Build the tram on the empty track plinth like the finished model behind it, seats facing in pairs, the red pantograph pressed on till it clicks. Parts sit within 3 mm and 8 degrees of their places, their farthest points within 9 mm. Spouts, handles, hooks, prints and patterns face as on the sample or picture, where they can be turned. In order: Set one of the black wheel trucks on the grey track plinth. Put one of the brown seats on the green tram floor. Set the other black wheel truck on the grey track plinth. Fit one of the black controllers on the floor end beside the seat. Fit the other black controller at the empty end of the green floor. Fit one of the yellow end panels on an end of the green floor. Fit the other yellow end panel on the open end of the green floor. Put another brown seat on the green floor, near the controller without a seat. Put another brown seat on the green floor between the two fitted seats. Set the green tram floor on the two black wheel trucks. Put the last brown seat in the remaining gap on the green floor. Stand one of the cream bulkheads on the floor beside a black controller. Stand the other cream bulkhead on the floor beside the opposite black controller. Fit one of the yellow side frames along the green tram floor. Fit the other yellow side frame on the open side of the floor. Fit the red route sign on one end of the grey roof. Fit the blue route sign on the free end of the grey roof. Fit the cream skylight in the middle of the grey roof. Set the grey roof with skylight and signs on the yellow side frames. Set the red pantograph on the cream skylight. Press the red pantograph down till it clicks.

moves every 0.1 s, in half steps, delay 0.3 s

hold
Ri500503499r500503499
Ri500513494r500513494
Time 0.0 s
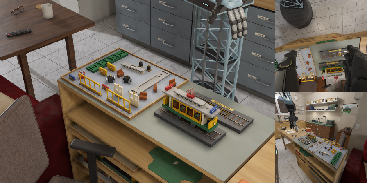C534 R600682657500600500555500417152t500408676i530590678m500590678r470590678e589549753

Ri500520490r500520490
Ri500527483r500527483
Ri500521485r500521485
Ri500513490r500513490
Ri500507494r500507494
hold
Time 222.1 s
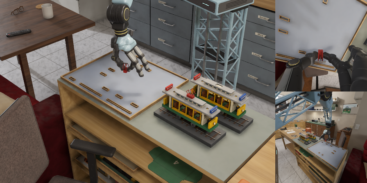C534 R487728649509600499590492456010t500480675i530596676m500513678r470596676e518595739

R607478449502458496500
R605478451502458496500
R603478453502458496500
R605478451502458496500
R605478451502458496500
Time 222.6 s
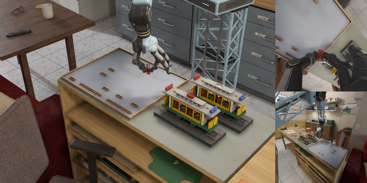C534 R514723637512599504599489492010t500480675i530596676m500513678r470596676e526595731

R605480451502460498500
R605480451502460498500
R607478451502458498500
R607478451504458498500
R605480451504458498500
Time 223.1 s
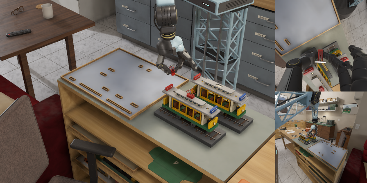C534 R537718625512599510596486525010t500480675i530596676m500513678r470596676e536598720

R605480451502460498500
R603484453502468498500
R598488455502476500500
R584504461502486500500
R566516469500492500500
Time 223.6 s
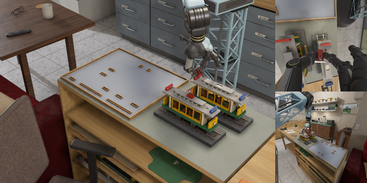C534 R567712611508598517578483560010t500480675i530596676m500513678r470596676e550605707

R538524482
R518522492
R504518500
R500512500
hold
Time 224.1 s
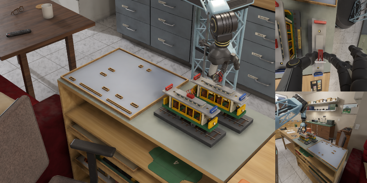C534 R586713602506598520569482570010t500480675i530596676m500513678r470596676e563614698

hold
hold
R500500502
R500504500498500500500
R500506500
R500508500
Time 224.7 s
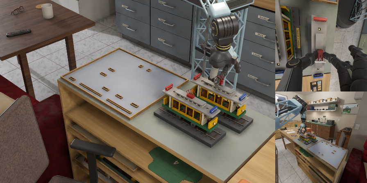C534 R587716601506598519570482570010t500480675i530596676m500513678r470596676e563615697

R500510500498500502500
R502510496496500502500
R502508494494500502500
R500504498486500502500
R502504504478500504500
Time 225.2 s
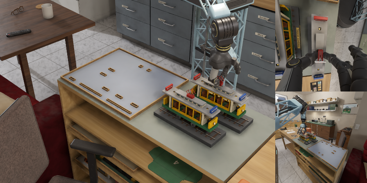C534 R587718601506598518570483570010t500480675i530596676m500513678r470596676e563615697

R502502512474500506500
R504502512476500506500
R502502508484500504500
R500502504494500500500i500499500m500480491r500499500
hold
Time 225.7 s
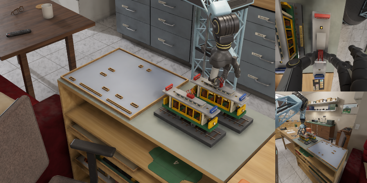C534 R587720601502600505570495571010t500480675i530596676m500513678r470596676e561607702

hold
hold
Rt500508497m500490496
R498500500t500501500m500499500
Rt500499500m500501500
hold
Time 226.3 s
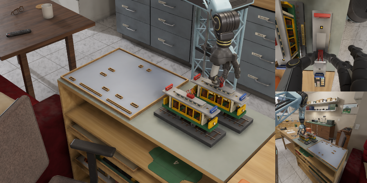C534 R587720602501600498570501571010t500480675i530594676m500513678r470594676e560602705

Rt500499500m500501500
hold
R500496500t500495499i500502499m500506500r500502499
R500490500t500493499i500514493m500510500r500514493
R502486500t500494500i500517491r500517491
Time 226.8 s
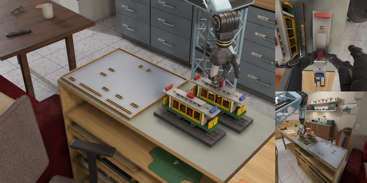C534 R587720602501600498570501571013t500478676i530594676m500515678r470594676e560602705

R500486502t500498500i500520488m500504500r500520488
Rt500502500i500517488r500517488
R500496500i500512491r500512491
Ri500507494r500507494
hold
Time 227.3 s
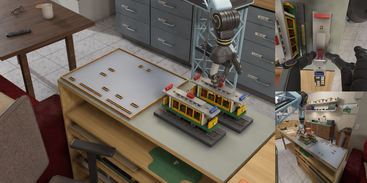C534 R587718602501600498570501571028t500472675i530612667m500524678r470612667e560601705

Rm500499500
Rt500504500i500501499m500496500
Rt500507500m500492500
Rm500494500
Rt500507498i500498502m500489496r500502498
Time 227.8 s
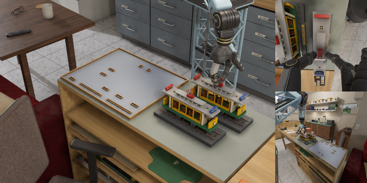C534 R587718602501600498570501571026t500474675i530624657m500524678r470622660e560601705

Rt500500501i500501500m500500501r500504497
Rt500502501m500499501
Rt500502501m500500502
Rt500508497i500498501m500488495r500499500
Rt500519492i500496504m500471486r500494505
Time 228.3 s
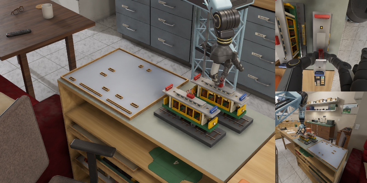C534 R587718602501600498570501571008t500482675i530624657m500514676r470621660e560601705

Rt500499500i500501498m500501500r500501499
R500504500t500502500i500502498m500496499r500499501
R500508500t500505498i500496503m500489495r500493505
R500512500t500507497i500492506m500487494
R498514502t500506498i500492506m500488495r500492506
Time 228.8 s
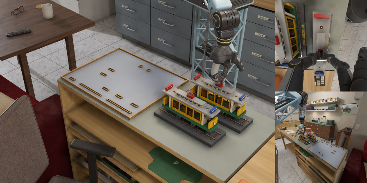C534 R587717602501600498570501571000t500487674i530620661m500509676r470621660e560601705

R498516502i500492506r500492505
R498518500i500492505m500489496r500492505
R500522500i500492505r500492505
R500526500i500492505r500492504
R500530502t500506498i500492505r500492504
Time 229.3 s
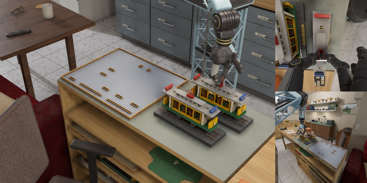C534 R587718602501600498570501571000t500487674i530614665m500509676r470613666e560602705

R498534502i500492504m500488495r500493504
R498538502t500507498i500493503m500487495
R498542500t500509497i500494503m500484494r500496503
R498546500t500514495m500477490r500497502
R500504498t500516493i500498501m500473487r500497501
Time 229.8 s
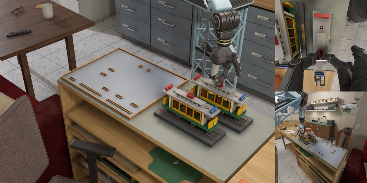C534 R587719602501600497570501571000t500487673i530601674m500509675r470600673e560602705

Rt500517493m500472487
Rm500472485
hold
hold
hold
